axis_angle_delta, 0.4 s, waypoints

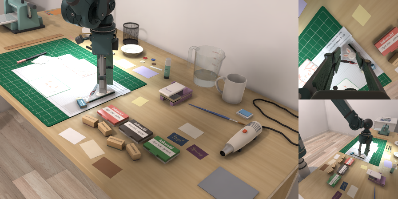R 838 -424 44, -2 -2 -100, -100 0 2, 59. Camera -236 -551 663, 84 -4 -54, 0 -100 7

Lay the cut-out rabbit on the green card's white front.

position: -0.4 0.8 -0.6; rotation: 0.02 -0.04 -1.00 29.8
